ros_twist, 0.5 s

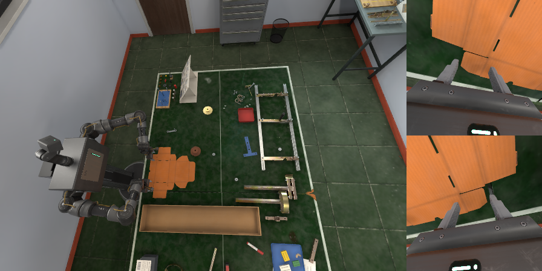R 405 -112 40, 0 5 -100, -12 -99 -5, 69. L 412 166 41, -1 -5 -100, 7 -100 5, 70. Base. Camera 1056 -253 1584, -10 37 -93, 99 0 -10

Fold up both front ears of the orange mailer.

right_twist: {linear: {x: 0.000, y: 0.018, z: -0.050}, angular: {x: 0.00, y: 0.00, z: 0.00}}
right_gripper: {position: 0.069}
left_twist: {linear: {x: 0.001, y: -0.015, z: -0.051}, angular: {x: 0.00, y: 0.00, z: 0.00}}
left_gripper: {position: 0.070}
cmd_vel: {linear: {x: 0.000, y: 0.000}, angular: {z: 0.000}}
